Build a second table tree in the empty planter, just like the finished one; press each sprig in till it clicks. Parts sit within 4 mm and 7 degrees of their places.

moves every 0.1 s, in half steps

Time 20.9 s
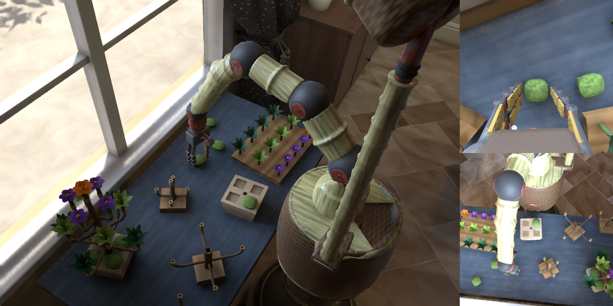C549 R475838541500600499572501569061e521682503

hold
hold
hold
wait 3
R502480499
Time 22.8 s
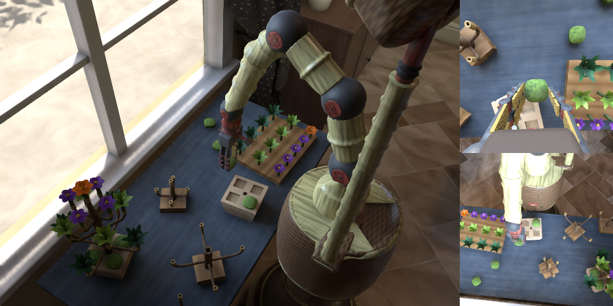C549 R510808511499600501553500585053e545644483

R585476428499484498500
R583486429499486498500
R581496432499486498500
R568506443499490498500
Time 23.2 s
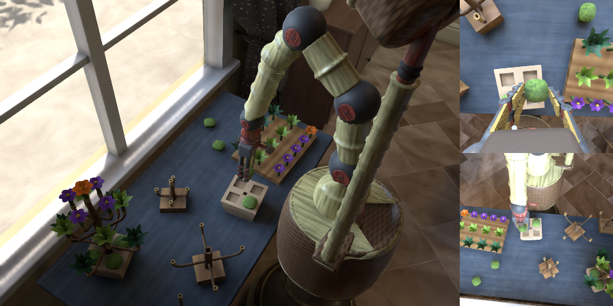C549 R527806497500600501544499590053e553637475

R553514454498492501500
R538516468
R524514480
R513506489499500498500
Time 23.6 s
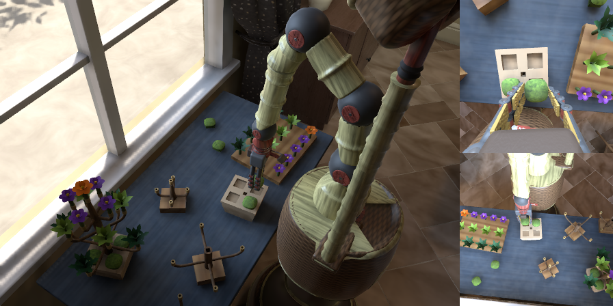C549 R535809490499600500541500591053e554638474

hold
hold
hold
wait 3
R503508501502500495500e477510507
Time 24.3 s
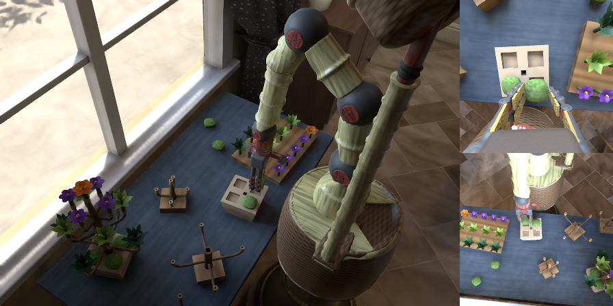C549 R535809489500600500541500591053e553638474

R503516501504500489500e469518504
R503524501506500486500
R504526503506502486500
R505522502506502490500
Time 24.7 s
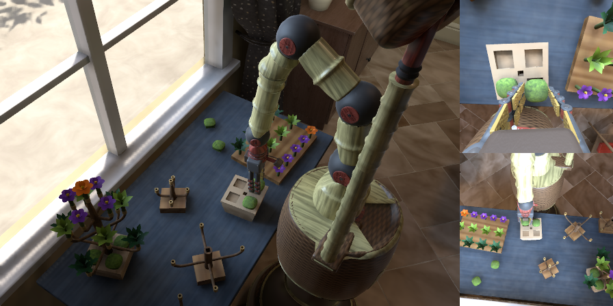C549 R535814490509600504541493591053e549644473

R504516500
R499510498
R494504496
R494500496497500504500
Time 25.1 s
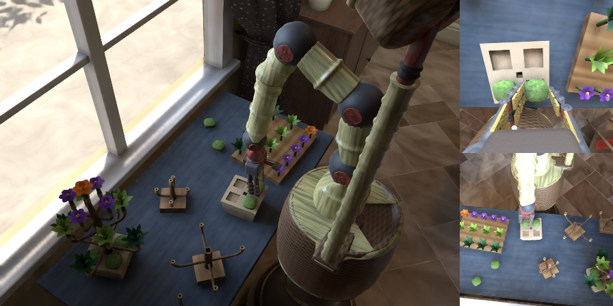C549 R535817489511599505541491591053e547647473

R499498498494500512500
R504502503494500516500
R505504502494500516500
R506506504496500511500
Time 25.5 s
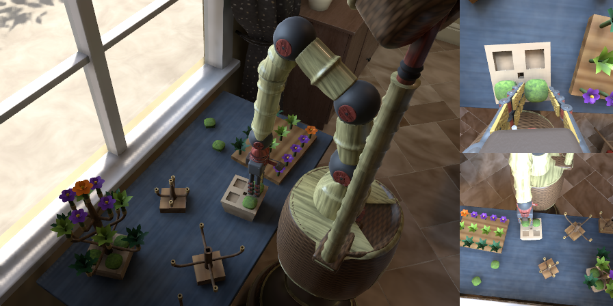C549 R535818489502600501542498591053e547646478

R504510503498500505500
R504508503
hold
hold
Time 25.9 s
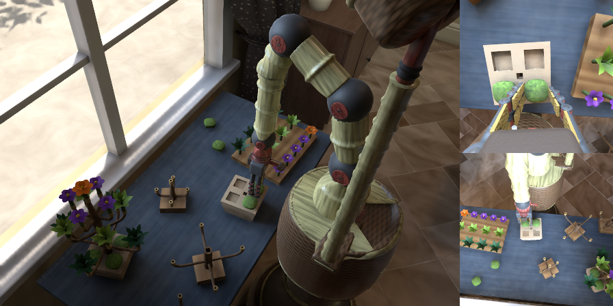C549 R536820490500600500542500591053e545647482

R503498501500500500510
R503498501500500500507
hold
hold
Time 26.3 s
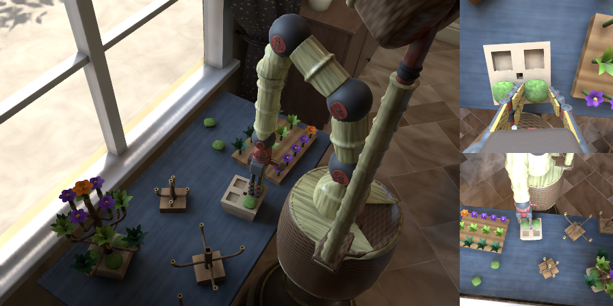C549 R536820490500600500542500591053e545647482

hold
hold
hold
hold
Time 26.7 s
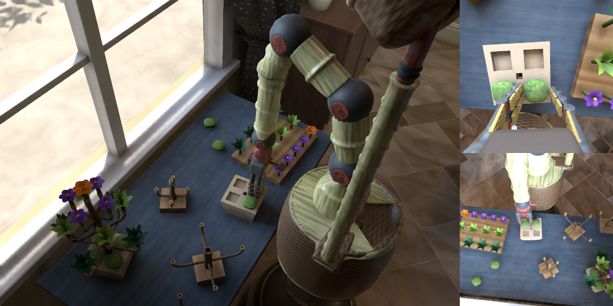C549 R536820490500600500542500591060e545647482

R502482499
R502468499500500500514
R498462505
R498468510
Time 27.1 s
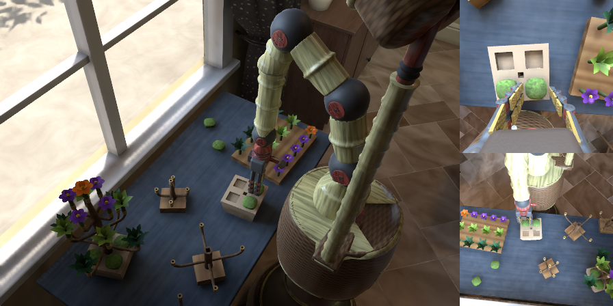C549 R535815490500600501542500591060e545642482

R494470514
R496472515
R498472514500502500500
R491470527
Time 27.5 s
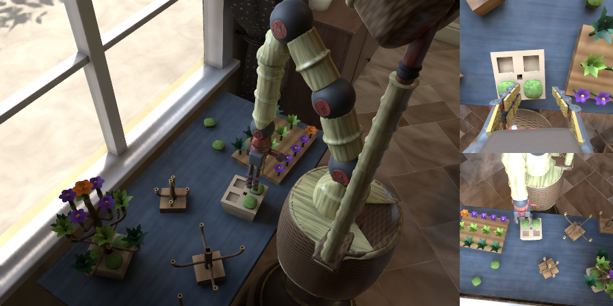C549 R534809493500600501542499591074e545637483

R472462553498504501500
R456464579498504501500
R449474591498504501500
R450490595500504500500
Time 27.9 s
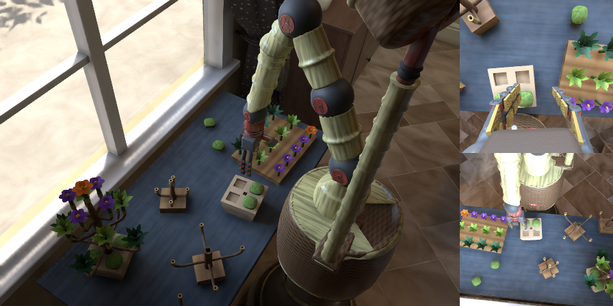C549 R526803507500600500544500590074e550634485

R450500595500506500500
R450504595503506501500
R449508593503506501500
R451514592
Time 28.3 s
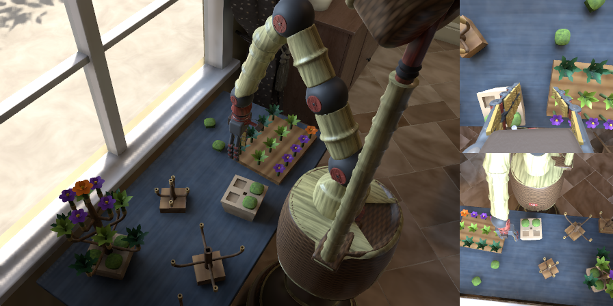C549 R516804527500600500548500588074e547640493

R451520592500504500500
R453526591500506500500
R454532589503506501500
R457538585503504501500
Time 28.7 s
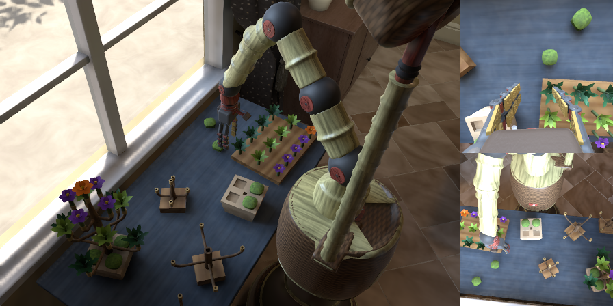C549 R506810546500600499551501586074e542652504

R462544578503504501500
R468546567501504502500
R476544552
R482538537503502501500
